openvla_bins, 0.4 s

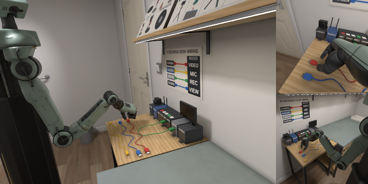R -66 181 1200, -6 76 65, 96 -12 24, 15, tips 20 32 148, 20 80 150, 8 52 89, -13 48 79. Base. Camera 504, -10 -97 -24

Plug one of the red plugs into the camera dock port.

127 129 133 128 129 128 32 128 128 128 128 128 128 128 128 128 128 128 128 128 128 128
